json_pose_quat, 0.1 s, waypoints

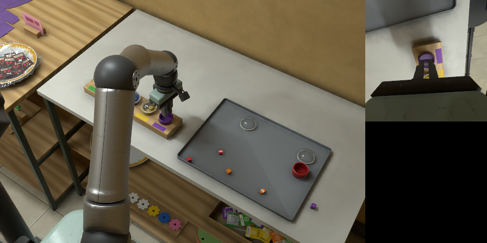R 564 194 73, 0 0 -100, -99 15 0, 11. Base. Camera -213 -367 1181, 54 34 -77, 55 -84 1
{"arm": {"position": [0.564, 0.194, 0.073], "rotation": [0.001, 0.653, -0.758, 0.002], "gripper": 0.011}, "base": [0.000, 0.000, 0.000]}

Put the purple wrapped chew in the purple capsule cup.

{"arm": {"position": [0.564, 0.198, 0.068], "rotation": [0.001, 0.688, -0.726, 0.002], "gripper": 0.007}}
